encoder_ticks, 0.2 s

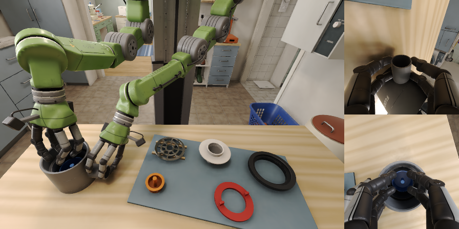R joints 25 -6 75 39 145 110 -125, 562 -420 120, 27 -12 -95, -42 -91 0, 19, tips 18 -17 147, 18 18 148, -18 19 147, -18 -22 147. L joints -50 29 29 25 156 43 21, 573 -333 44, 56 -46 -69, 68 -22 70, 33, tips 19 24 146, 18 -25 147, -18 -25 146, -18 25 146. Torso joints 771. Base. Camera 866 -178 468, -78 14 -61, 16 99 3
2330,1975,2902,2493,3695,3297,622,19,18,-17,147,18,18,148,-18,19,147,-18,-22,147,1482,2377,2379,2331,3826,2539,2288,33,19,24,146,18,-25,147,-18,-25,146,-18,25,146,771,0,0,2048

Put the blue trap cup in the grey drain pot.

2330,1989,2926,2480,3674,3337,601,15,18,-15,146,18,16,147,-18,15,146,-18,-16,146,1480,2380,2377,2329,3817,2541,2292,34,19,25,146,18,-25,146,-18,-26,146,-18,25,146,771,0,0,2048
